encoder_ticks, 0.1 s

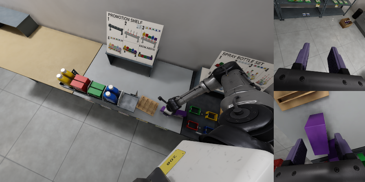R joints 23 60 -97 103 24 -45 60, 184 -340 911, 0 0 -100, 28 -96 0, 66. L joints 52 118 -105 118 8 -68 -34, 130 758 1282, 6 88 -46, 99 1 13, 44. Torso joints 677. Base. Head -40 69. Camera 203 -36 1800, 28 -23 -93, -65 -76 0
2304,2725,949,3224,2320,1533,2729,66,2641,3386,852,3390,2145,1277,1659,44,677,0,0,2048,1591,2830

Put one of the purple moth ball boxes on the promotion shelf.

2299,2711,950,3197,2319,1545,2727,66,2641,3386,852,3390,2145,1277,1659,44,677,0,0,2048,1592,2830
